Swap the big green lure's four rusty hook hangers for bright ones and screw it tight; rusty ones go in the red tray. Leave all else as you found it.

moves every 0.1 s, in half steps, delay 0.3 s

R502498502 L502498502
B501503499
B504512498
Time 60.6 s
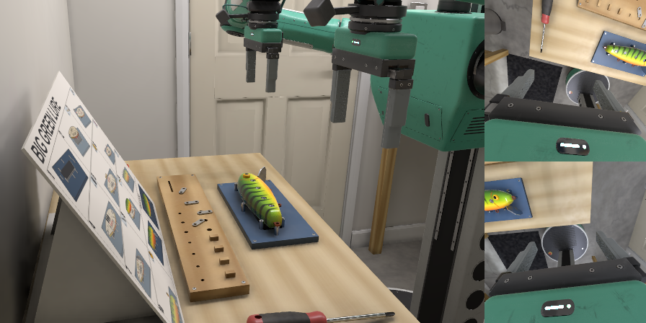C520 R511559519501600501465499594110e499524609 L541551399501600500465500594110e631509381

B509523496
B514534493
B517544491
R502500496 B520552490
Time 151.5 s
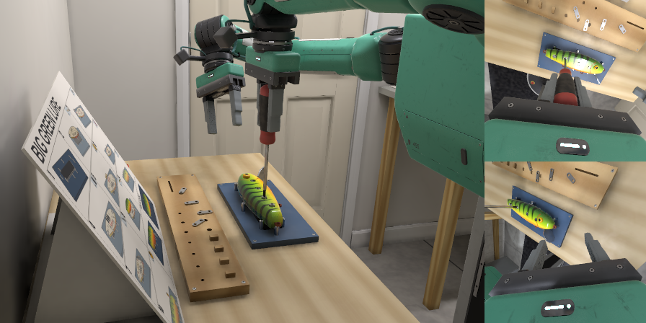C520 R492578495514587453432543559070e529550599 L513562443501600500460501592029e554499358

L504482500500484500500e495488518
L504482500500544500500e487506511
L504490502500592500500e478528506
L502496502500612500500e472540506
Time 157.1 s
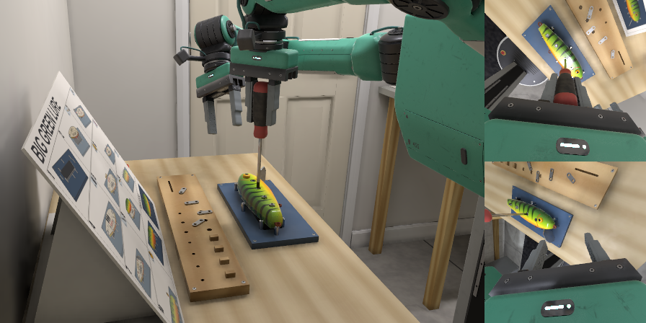C520 R492578495514587453432543559070e529550599 L510563454501600500410501544029e549497369

L504494500500594500500e482532503
L506498496500614500500
L504498496500618500500e480540502
L504500498500618500500
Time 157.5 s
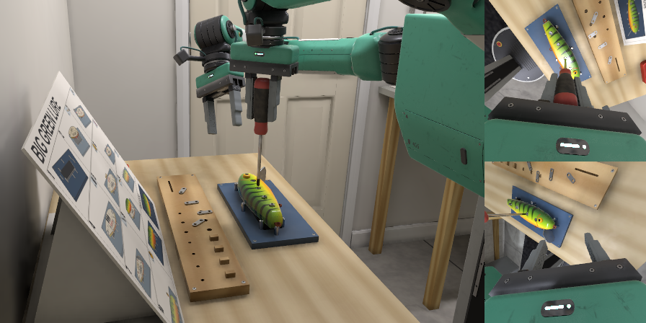C520 R492578495514587453432543559070e529550599 L510562454501600499408501540029e550495369

L504500498500618500500e479540508
L504500498500620500500
L502500498500618500500e481538510
L502500496500618500500
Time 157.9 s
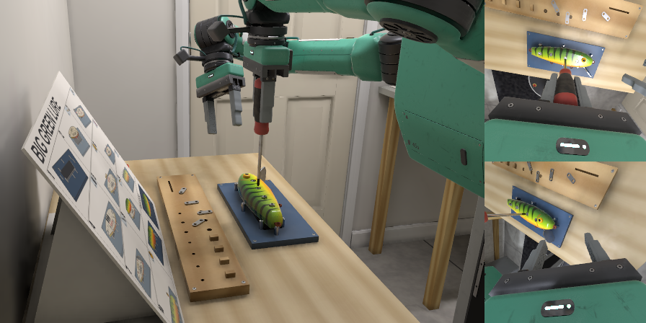C520 R492578495514587453432543559070e529550599 L510561454501600500483501598029e547502367

L502500498500618500500e483532511
L502500498500618500500
L504500498500618500500e485528513
L502500498500620500500
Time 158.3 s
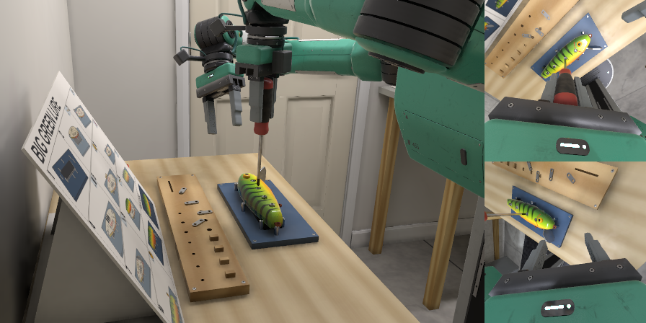C520 R492578495514587453432543559070e529550599 L510562454501600500566500575029e545510366

L502498498500620502500
L502500500500618500500e487526513
L502500500500618500500
L502500500500618500500
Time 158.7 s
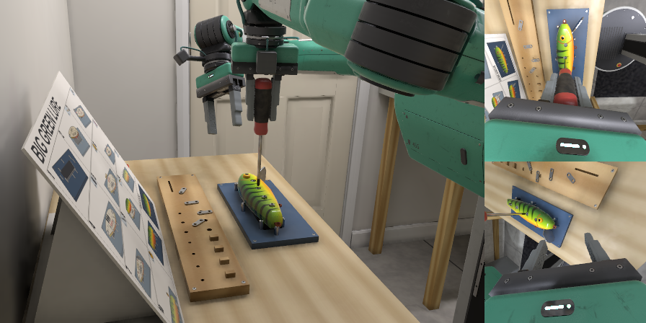C520 R492578495514587453432543559070e529550599 L510562454501600500600499507029e543515366

L502500500500618502500e489524513
L502500500500620502500
L504498500500620500500
L504500500500618500500e493502515
